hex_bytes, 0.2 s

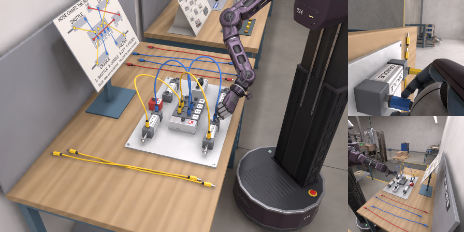R 169 899 1084, -73 68 -1, -4 -6 -100, 12, tips 13 21 105, 12 57 105, 6 36 60, -8 34 53, -18 33 49. Base. Camera 1839, 0 64 77, 100 1 0

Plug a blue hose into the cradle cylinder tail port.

7E2808757800800800DB88008008008047EF8008008008008017FD80E80F7F9818800800800
